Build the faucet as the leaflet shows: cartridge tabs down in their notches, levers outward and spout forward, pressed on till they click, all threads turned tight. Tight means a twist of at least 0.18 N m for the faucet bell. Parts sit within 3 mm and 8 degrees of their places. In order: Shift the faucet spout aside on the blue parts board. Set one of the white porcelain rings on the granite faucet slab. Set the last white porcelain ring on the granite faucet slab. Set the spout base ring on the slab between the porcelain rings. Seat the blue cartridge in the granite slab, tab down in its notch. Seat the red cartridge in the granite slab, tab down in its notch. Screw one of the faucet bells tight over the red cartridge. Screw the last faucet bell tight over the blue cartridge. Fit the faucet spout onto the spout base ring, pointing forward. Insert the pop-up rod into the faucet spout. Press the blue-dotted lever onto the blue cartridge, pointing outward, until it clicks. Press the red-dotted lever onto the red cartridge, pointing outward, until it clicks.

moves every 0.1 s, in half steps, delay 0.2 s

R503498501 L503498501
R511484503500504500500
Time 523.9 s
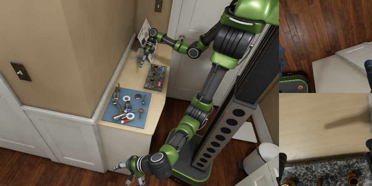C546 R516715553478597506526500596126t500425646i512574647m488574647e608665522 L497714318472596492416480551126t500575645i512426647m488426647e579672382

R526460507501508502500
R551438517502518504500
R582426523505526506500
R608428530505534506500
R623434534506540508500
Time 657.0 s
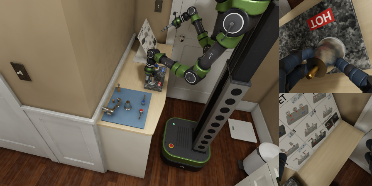C546 R572671616466577554585500553126t500425646i512574647m488574647e640667525 L533730516523594526438535429032t500524644i512472648m488478646e591664450

Lt500507500i500494499m500492499
Lt500506501i500496499m500492500
Lm500493500
Lt500502501m500497501
hold
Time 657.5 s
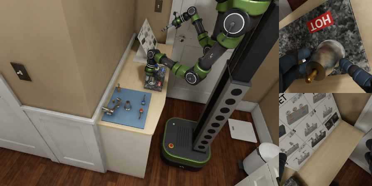C546 R572671616466577554585500553126t500425646i512574647m488574647e640667525 L534730515524593527438536430046t500531644i512467647m488469646e591664450

L502486500i500501500
L502462500t500501500m500501500
L501430496
L496402491
L488402478505486497500
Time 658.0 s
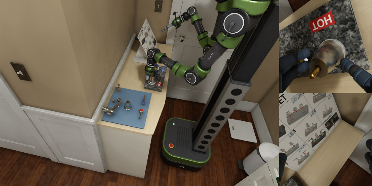C546 R572671616466577554585500553126t500425646i512574647m488574647e640667525 L534728515524593527438536430050t500534645i512467647m488466647e591664449

L478428462516460488500
L470460446525434484500
L463482435529418483500
L461492431530410487500
L463496431527406491500
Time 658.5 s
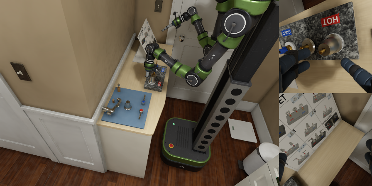C546 R572671616466577554585500553126t500425646i512574647m488574647e640667525 L530713509521589539457545422050t500534645i512467647m488467647e591665446

L463498431524404496500
L463500433521404501500
L463502433517404504500
L463504433515404504500
L462506435512402505500
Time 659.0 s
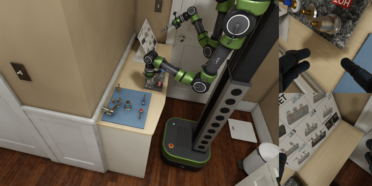C546 R572671616466577554585500553126t500425646i512574647m488574647e640667525 L522712497492580560511560421050t500534645i512467647m488467647e598667437

L462506435507402504500
L460506438502400501500
L460508438500402500500
L458508438497400497500
L458510438497402495500
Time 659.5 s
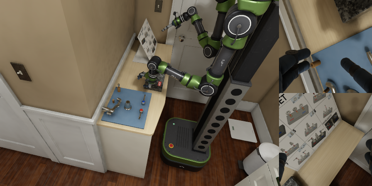C546 R572671616466577554585500553126t500425646i512574647m488574647e640667526 L513714484453576545555565448050t500534645i512467647m488467647e607668432

L459510440495402489500
L457510441497402486500
L457510441498402482500
L455512441501402479500
L457514441504404474500
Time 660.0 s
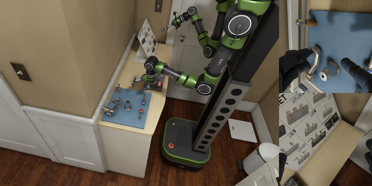C546 R572671616466577554585500553126t500425646i512574647m488574647e640667526 L504716471440580506579560493050t500534645i512467647m488467647e603667433

L455516441508406473500
L457518441514408472500
L457522443518410471500
L465524449520420472500
L474526461519436477500
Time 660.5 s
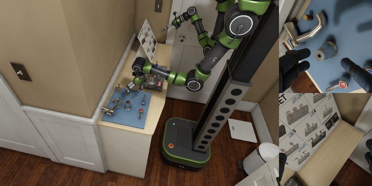C546 R572671616466577554585500553126t500425646i512574647m488574647e640667525 L496719460458588478577547542050t500534645i512467647m488467647e587665438

L484522475517456484500
L493514487
L499506494
hold
hold
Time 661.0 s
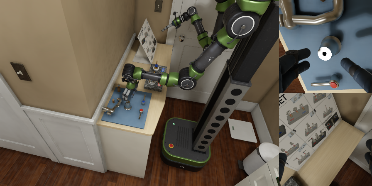C546 R572671616466577554585500553126t500425646i512574647m488574647e640667525 L491724453483596477557529577050t500534645i512467647m488467647e576662437

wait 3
L500500500
hold
hold
L502500500
hold
hold
L499520496
L496542493
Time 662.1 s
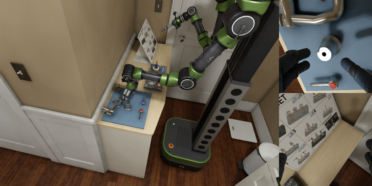C546 R572671616466577554585500553126t500425646i512574647m488574647e640667525 L491725453483596477557529577050t500534645i512467647m488467647e575661437

L494560491
L494564491
L496558493
L498546492
L501528496
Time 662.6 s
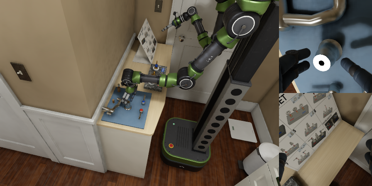C546 R572671616466577554585500553126t500425646i512574647m488574647e640667525 L489734452483596477557529577050t500534645i512467647m488467647e573661437

L501514498
L502504500
hold
hold
Lt500496500i500504500m500504500
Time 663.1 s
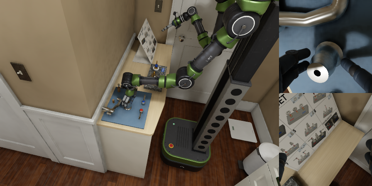C546 R572671616466577554585500553126t500425646i512574647m488574647e640667525 L489739451483596477557529577050t500534645i512467647m488467647e572660437

Lt500488500i500512500m500512500
L502498500498498500500i500512500m500512500
Lt500488500i500513500m500512500
Lt500494498i500505498m500505498
L502500500500500500500t500479491i500516494m500516494
Lt500466482i500526488m500527488
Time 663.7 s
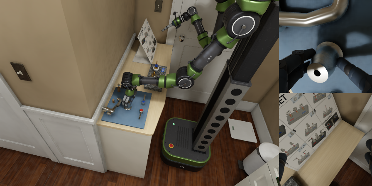C546 R572671616466577554585500553126t500425646i512574647m488574647e640667525 L489739451483596476557529577034t500526646i512476648m488475647e572660437

Lt500463480i500529487m500529488
Lt500464480i500531486m500531487
Lt500465481
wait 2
L502474501
L506450507
L515422527500496502500
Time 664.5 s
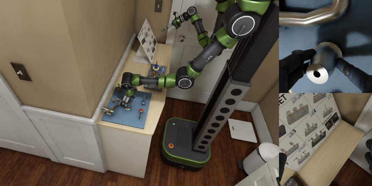C546 R572671616466577554585500553126t500425646i512574647m488574647e640667525 L489739451483596476557529577030t500523644i512477646m488476646e572660437

L529408551500494500500
L544410578500490500500
L553420598500488500500
L561434613500486500500
L564444620500486500500
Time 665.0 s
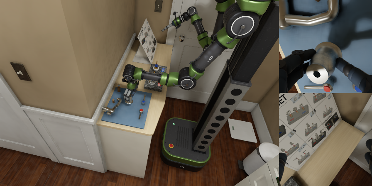C546 R572671616466577554585500553126t500425646i512574647m488574647e640667525 L492726458483596476555530578030t500523644i512477646m488476646e576662438

L565454624500488500500
L565460624500488500500
L565466624502488500500
L568468625502486500500
L568472625502486500500
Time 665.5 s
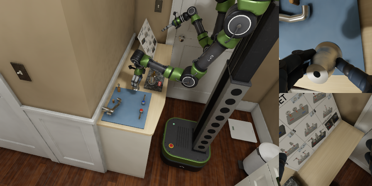C546 R572671616466577554585500553126t500425646i512574647m488574647e640667525 L504715481485595474547530583030t500523644i512477646m488476646e582663444

L568476627502486500500
L568478627502488500500
L568480627502488500500
L568482627500488500500
L568484627500486500500
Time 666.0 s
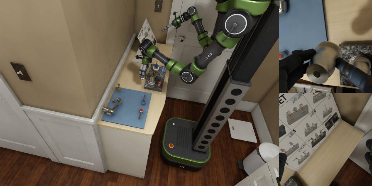C546 R572671616466577554585500553126t500425646i512574647m488574647e640667525 L516710504487595473540530587030t500523644i512477646m488476646e583662451

L568486627500486500500
L568488627502486500500
L568490627502488500500
L568492627502488500500
L568494625502488500500
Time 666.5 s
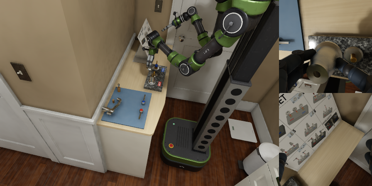C546 R572671616466577554585500553126t500425646i512574647m488574647e640667525 L530707532490595471531530590030t500523644i512477646m488476646e583658464

L565496622502488500500
L556502604502490500500
L545504582502492500500
L528504549
L516502523
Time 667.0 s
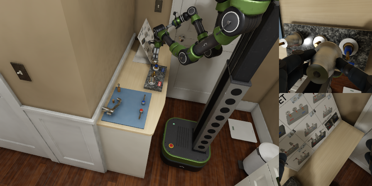C546 R572671616466577554585500553126t500425646i512574647m488574647e640667525 L543706557493595471524530592030t500523644i512477646m488476646e583650480

hold
hold
hold
hold
L502512500504500499500
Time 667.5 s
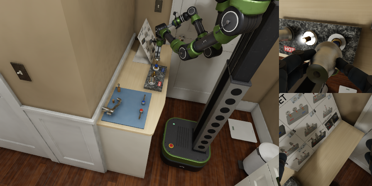C546 R572671616466577554585500553126t500425646i512574647m488574647e640667525 L546707563494596471522530593030t500523644i512477646m488476646e583647485

L502528500508500498500
L501548498
L501558496
L501566496t500465482
L501564498
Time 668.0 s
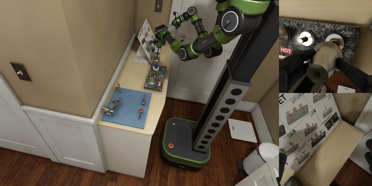C546 R572671616466577554585500553126t500425646i512574647m488574647e640667525 L546711564494596474522527594030t500523644i512477646m488476646e583647484

L501556498
L501542498
L501534498
L501532496
L501532496
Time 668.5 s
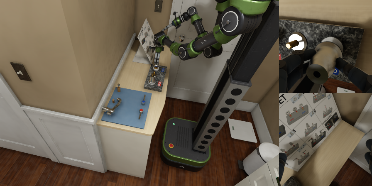C546 R572671616466577554585500553126t500425646i512574647m488574647e640667525 L546723564494596474522526594030t500523644i512477646m488476646e582646485

L501530496
L501520498
hold
hold
hold
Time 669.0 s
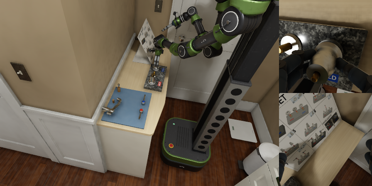C546 R572671616466577554585500553126t500425646i512574647m488574647e640667525 L546730563494596474522526594030t500523644i512477646m488476646e581644487

hold
L504498499500526500500
L503498497500556500500
L505498497500596500500
L507498494500622500500
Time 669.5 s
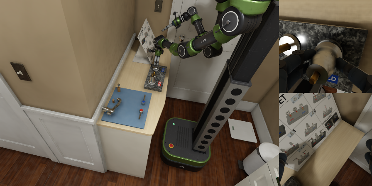C546 R572671616466577554585500553126t500425646i512574647m488574647e640667525 L546730563494597475523526594030t500523644i512477646m488476646e581644487

L506498492500640500500
L506498490500648500500
L504498491500650500500
L503498489500652498500
L502498489500652498500
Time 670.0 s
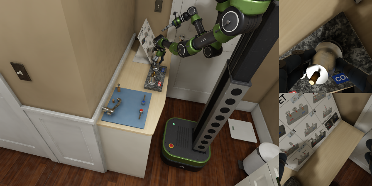C546 R572671616466577554585500553126t500425646i512574647m488574647e640667525 L547730563479596484577527558030t500523644i512477646m488476646e581643488

L499498488498652500500
L497498488498650500500
L496498491498650500500
L494498491498650500500
L492498492498650500500
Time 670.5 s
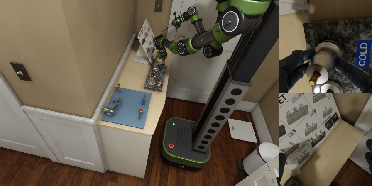C546 R572671616466577554585500553126t500425646i512574647m488574647e640667525 L547730562476596510589527464030t500523644i512477646m488476646e580641490

L492498494500652502500t500466483i500531486m500531486
L491498496500652502500
L491498498500652502500
L492498500500652502500
L492498502501652504500
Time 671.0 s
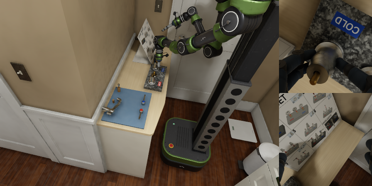C546 R572671616466577554585500553126t500425646i512574647m488574647e640667525 L546730561499596527506527404030t500523644i512477646m488476646e580641490

L492498502501652504500
L493498504501650504500
L495498505500650502500
L498498507502650501500
L498498507502650500500
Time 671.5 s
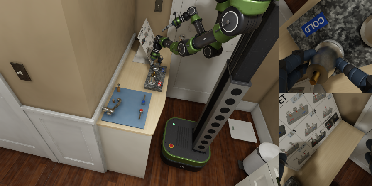C546 R572671616466577554585500553126t500425646i512574647m488574647e640667525 L546730562522596515421527445030t500523644i512477646m488476646e582642489

L499498506502650500500
L501498506502648501500
L503498505502632501500
L503498503502610501500
L503498503502572500500
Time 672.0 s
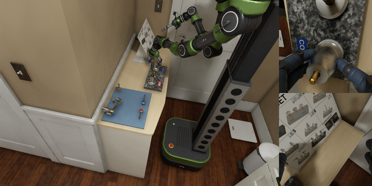C546 R572671616466577554585500553126t500425646i512574647m488574647e640667525 L545730563525596489412527539030t500523644i512477646m488476646e582644488

hold
L500498500
L500498500500504500500
hold
hold
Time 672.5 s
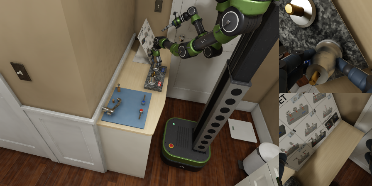C546 R572671616466577554585500553126t500425646i512574647m488574647e640667525 L546731563516597480442526577030t500523644i512477646m488476646e582645487

Lt500482494i500517495m500517495
Lt500501500i500501500m500501500
Lt500502500i500499500m500499500
Lt500503500i500498500m500498500
Lt500503500i500498500m500498500
Lt500503500i500498500m500498500
Li500499499
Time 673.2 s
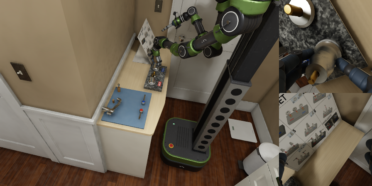C546 R572671616466577554585500553126t500425646i512574647m488574647e640667526 L545730563516597480442526578035t500525644i512473647m488472647e582644487

Li500499499m500499499
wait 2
L501498496500486498500t500501500i500499500
L501498494498460499500t500502501m500500501
L498498492498424499500t500503501
L498496492498390499500
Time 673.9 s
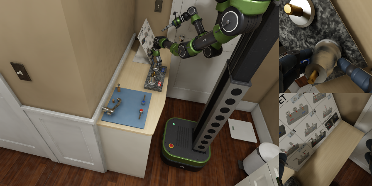C546 R572671616466577554585500553126t500425646i512574647m488574647e640667525 L545730563516597480441526576041t500528644i512470646m488470646e582644487

L498496490498366499500
L498496490498354499500
L500496490500350498500
L500496492500348498500
L502498491500348500500
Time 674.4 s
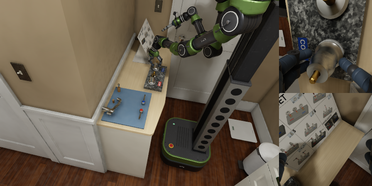C546 R572671616466577554585500553126t500425646i512574647m488574647e640667525 L545730562528596494406529520044t500531645i512470646m488470647e581643488

L504498491500348500500
L506498492498348500500
L506498492498348500500
L507498494498348500500
L507498494500348500500
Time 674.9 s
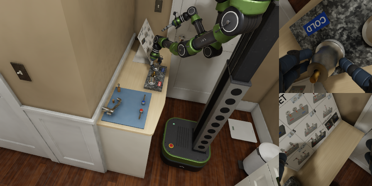C546 R572671616466577554585500553126t500425646i512574647m488574647e640667525 L546730562520595522435530430044t500531645i512470646m488470647e581643488

L507498496500348500500
L507498496500348500500
L508498498500348498500
L508498500500350498500
L507498502500350498500
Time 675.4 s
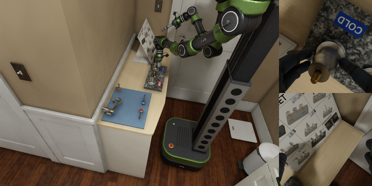C546 R572671616466577554585500553126t500425646i512574647m488574647e640667525 L546730562494595530517530406044t500531645i512470646m488470647e582644488

L507498502500348498500
L505498503500348498500
L503498503500348500500
L503498503500348500500
L501498504500348500500
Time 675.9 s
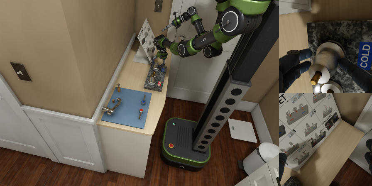C546 R572671616466577554585500553126t500425646i512574647m488574647e640667525 L547730563471595508592530476044t500531645i512470646m488470647e581643488

L499498504502348500500
L499498502502348500500
L496498501502348500500
L496498501502348500500
L496498501502358500500
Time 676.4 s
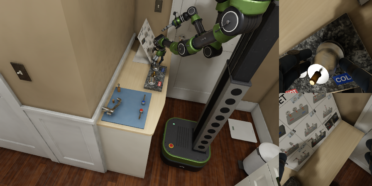C546 R572671616466577554585500553126t500425646i512574647m488574647e640667525 L546730563478595479568530567044t500531645i512470646m488470647e581642489

L498498500502376500500
L498498500502408501500
L500498500500446502500
L501498498500474502500
L503498497500492500500
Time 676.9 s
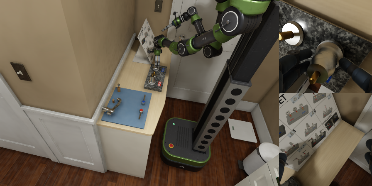C546 R572671616466577554585500553126t500425646i512574647m488574647e640667525 L546730563504595470488530595044t500531645i512470646m488470647e581642489

hold
hold
Lt500496500i500503500m500505499
Lt500495500i500504500m500505499
Lm500505500
Lt500496500i500504500m500499500
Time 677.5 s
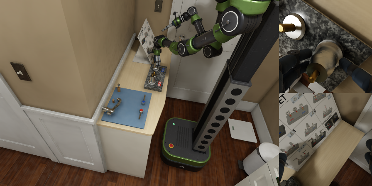C546 R572671616466577554585500553126t500425646i512574647m488574647e640667525 L546730563507596471477530593044t500531645i512470646m488470647e581642489

Lt500496500i500504500m500499500
Lt500501500i500499500m500501500
Lt500495498i500503499m500505499
Lt500490497i500507498m500509498
L501498498500504500500t500488497i500509498m500510498
L501498498500526500500t500492498i500507499m500507499
L503498497500556500500t500492498m500507499
L505498497500594500500
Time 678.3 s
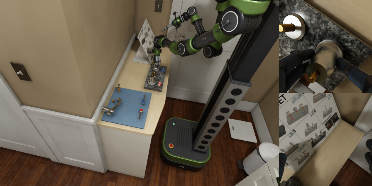C546 R572671616466577554585500553126t500425646i512574647m488574647e640667525 L546730563507596471478530593033t500524645i512475646m488474646e581642489

L507498496500622500500t500491498i500508498m500508498
L509500494500642500500t500489497i500508498m500509498
L509500494502650500500t500488496i500509497m500510497
L506500492502652500500t500487495
L506498490501652498500t500487496
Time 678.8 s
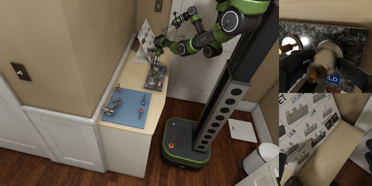C546 R572671616466577554585500553126t500425646i512574647m488574647e640667525 L546730563489595472534530589033t500525645i512475646m488475647e581642489

L504498491500652498500
L502498489500652498500
L500498490498652500500
L500498490500652500500
L498498490498652500500
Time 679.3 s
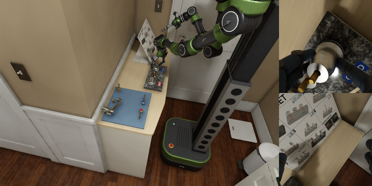C546 R572671616466577554585500553126t500425646i512574647m488574647e640667525 L547730563471595495594530517032t500525645i512476646m488475646e582643488

L496498491498652500500
L494498491498652500500
L492498494500652500500
L490498494500652500500
L491498496500652502500
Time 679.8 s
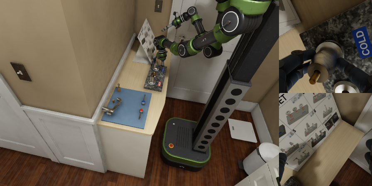C546 R572671616466577554585500553126t500425646i512574647m488574647e640667525 L547730562481595523563530428032t500525645i512476646m488476646e581643488

L491498498500652502500
L492498500500652502500
L492498502500652502500
L493498504501652504500
L493498506501652504500
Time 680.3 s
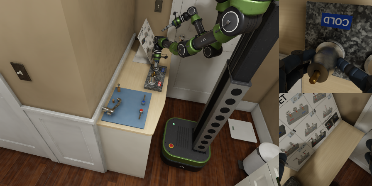C546 R572671616466577554585500553126t500425646i512574647m488574647e640667525 L546730562507595529481530407032t500525645i512476646m488476646e581643488

L495498505503652503500
L498498507502652501500
L498498507502652501500
L500498508502652501500
L502498508502650501500
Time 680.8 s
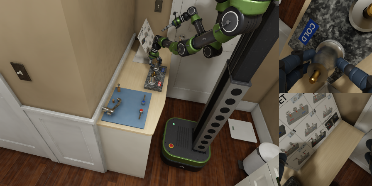C546 R572671616466577554585500553126t500425646i512574647m488574647e640667525 L546730562530595506407530478032t500525645i512476646m488476646e581642489

L503498505502634501500t500489497i500507498m500507498
L503498505502610501500t500488496i500508498m500508498
L503498503502572500500t500487496i500509498m500509498
Lt500492498i500506499m500506499
L502498500500516500500t500492498i500507498m500507498
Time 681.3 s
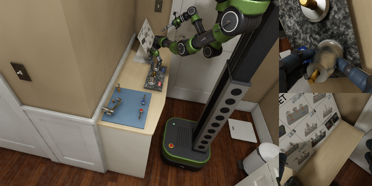C546 R572671616466577554585500553126t500425646i512574647m488574647e640667525 L546730563522595480428530563032t500524645i512475646m488475646e581642489

Lt500490498i500509498m500509498
Lt500489497i500510497m500510497
Lt500488497m500511497
L501498498t500494499i500505499m500506499
Lt500501500i500500501m500500501
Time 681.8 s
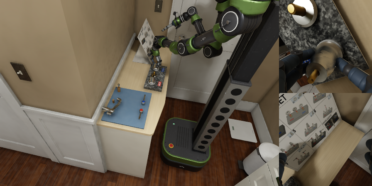C546 R572671616466577554585500553126t500425646i512574647m488574647e640667525 L545730563518596476441530575032t500524645i512475646m488474646e581642490

Lt500502500i500499500m500498500
Lt500503500i500498500m500497500
Lt500504499i500496499m500497499
Lt500503500
hold
Lt500502500i500499500m500499500
L501498496500484500500t500502500
L499498494500458500500t500502501
